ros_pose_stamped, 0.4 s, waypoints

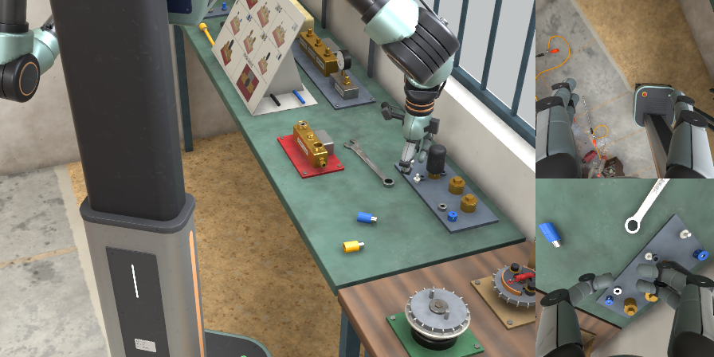R 250 -504 87, 2 -1 -100, 96 -27 2, 28, tips 0 -23 129, 12 22 130, -12 22 131. L 332 269 195, 25 8 -97, -1 -100 -8, 126, tips 0 75 145, 12 -74 147, -12 -74 147. Base. Camera -1138 -524 1043, 78 20 -59, 24 -97 -1
right_pose: {position: {x: 0.2498, y: -0.5041, z: 0.0869}, orientation: {x: 0.795, y: 0.606, z: 0.006, w: 0.010}}
right_gripper: {position: 0.0276}
right_thumb: {thumb_x: 0.0000, thumb_y: -0.0228, thumb_z: 0.1295}
right_index: {index_x: 0.0115, index_y: 0.0221, index_z: 0.1304}
right_middle: {middle_x: -0.0115, middle_y: 0.0217, middle_z: 0.1307}
left_pose: {position: {x: 0.3316, y: 0.2685, z: 0.1954}, orientation: {x: -0.991, y: 0.011, z: -0.124, w: 0.040}}
left_gripper: {position: 0.1261}
left_thumb: {thumb_x: 0.0000, thumb_y: 0.0751, thumb_z: 0.1454}
left_index: {index_x: 0.0115, index_y: -0.0741, index_z: 0.1465}
left_middle: {middle_x: -0.0115, middle_y: -0.0741, middle_z: 0.1465}
base: {forward: 0.0000, left: 0.0000, turn_left: 0.000}

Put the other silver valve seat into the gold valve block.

right_pose: {position: {x: 0.2093, y: -0.5754, z: 0.0693}, orientation: {x: 0.800, y: 0.600, z: 0.001, w: 0.004}}
right_gripper: {position: 0.0277}
right_thumb: {thumb_x: 0.0000, thumb_y: -0.0227, thumb_z: 0.1295}
right_index: {index_x: 0.0115, index_y: 0.0213, index_z: 0.1303}
right_middle: {middle_x: -0.0115, middle_y: 0.0218, middle_z: 0.1306}
left_pose: {position: {x: 0.3316, y: 0.2683, z: 0.1955}, orientation: {x: -0.992, y: 0.011, z: -0.123, w: 0.040}}
base: {forward: 0.0001, left: 0.0001, turn_left: 0.001}
